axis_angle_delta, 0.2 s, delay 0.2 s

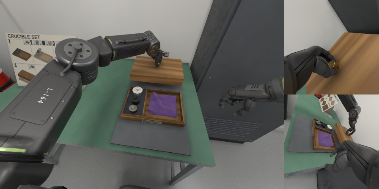R 400 -237 170, 0 0 -100, 64 77 0, 15, tips 13 20 104, 13 59 105, 6 36 62, -8 34 56, -18 33 49. L 732 10 127, 14 -4 -99, -96 25 -14, 19, tips 12 -22 104, 20 -53 106, 6 -54 105, -8 -33 50, -17 -33 46. Base. Camera 134 11 476, 69 11 -72, 15 -99 0

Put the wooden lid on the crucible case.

right position: 0.0 0.0 0.0; gripper: 1.5; thumb: 0.0 0.0 0.0; index: 0.0 -0.1 0.0; middle: 0.0 0.0 0.0; ring: 0.0 0.0 0.0; little: 0.0 0.0 0.0
left position: -5.5 0.0 3.3; gripper: 0.4; thumb: 0.2 -1.9 -0.7; index: -0.2 1.0 -0.4; middle: 0.0 0.8 -0.3; ring: 0.0 -0.1 -0.3; little: 0.0 -0.1 -0.2
